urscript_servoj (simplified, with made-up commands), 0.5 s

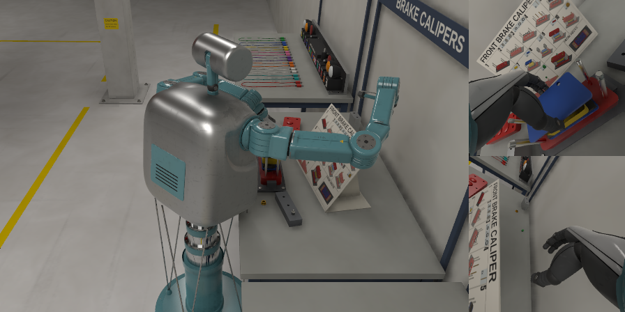R joints 92 62 -60 86 78 -78 11, 578 -393 318, 0 0 -100, 98 17 0, 59, tips 15 10 125, 24 84 125, 6 84 125. L joints 85 27 -89 120 52 -70 52, 410 -2 138, -5 4 -100, -70 71 6, 71, tips 16 -4 125, 23 -90 125, 6 -90 125. Torso joints 300. Base. Camera -858 -985 1074, 62 58 -53, 69 -72 1
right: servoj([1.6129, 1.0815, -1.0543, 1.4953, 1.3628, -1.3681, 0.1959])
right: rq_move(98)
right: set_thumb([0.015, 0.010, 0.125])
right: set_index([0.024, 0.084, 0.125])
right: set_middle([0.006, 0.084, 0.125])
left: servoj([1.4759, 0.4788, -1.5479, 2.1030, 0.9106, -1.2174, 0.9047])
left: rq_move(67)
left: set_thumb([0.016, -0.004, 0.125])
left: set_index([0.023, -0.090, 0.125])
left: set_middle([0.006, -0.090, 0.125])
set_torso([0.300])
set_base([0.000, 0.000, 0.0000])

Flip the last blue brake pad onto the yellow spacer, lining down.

right: servoj([1.6123, 1.0828, -1.0541, 1.4973, 1.3633, -1.3678, 0.1966])
right: rq_move(99)
right: set_middle([0.007, 0.084, 0.125])
left: servoj([1.4649, 0.4746, -1.5551, 2.0904, 0.9107, -1.2110, 0.8949])
left: rq_move(107)
left: set_thumb([0.017, -0.039, 0.120])
left: set_index([0.022, -0.070, 0.124])
left: set_middle([0.006, -0.071, 0.123])
